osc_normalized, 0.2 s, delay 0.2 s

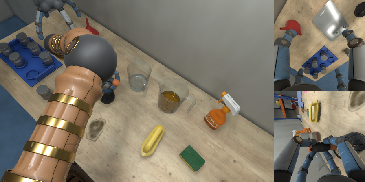R 631 64 154, 26 -81 -52, 57 57 -60, 39, tips 0 -28 178, 31 0 178, 0 30 178, -29 0 179. L 676 440 245, 0 0 -100, 0 -100 0, 195, tips 0 110 179, 110 0 179, 0 -110 179, -110 0 179. Camera 358 -271 823, 41 30 -86, 64 -77 4

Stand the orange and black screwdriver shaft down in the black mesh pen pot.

[0.000, 0.003, -0.002, 0.000, 0.000, 0.000, 0.75, 0.000, -0.060, 0.035, 0.091, -0.018, 0.066, -0.019, 0.091, 0.066, -0.091, 0.014, 0.066, 0.000, 0.000, 0.000, 0.000, 0.000, 0.000, -1.00, 0.000, 0.000, 0.000, 0.000, 0.000, 0.000, 0.000, 0.000, 0.000, 0.000, 0.000, 0.000]
